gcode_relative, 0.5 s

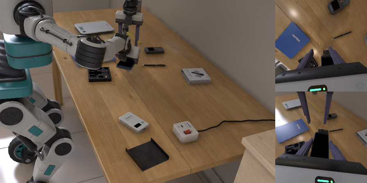R 478 -138 102, 40 61 -68, 80 -60 -7, 71. L 516 -32 126, 0 1 -100, 86 -51 0, 68. Base. Camera -45 -1381 817, 35 75 -55, 92 -38 7

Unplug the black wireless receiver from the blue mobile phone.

T1 G91 G1 X-12.3 Y11.1 Z-7.0 A1.8 B-5.1 C4.5 S63.5
T2 G91 G1 X-0.3 Y-6.8 Z-1.2 A-0.2 B0.1 C0.4 S68.4
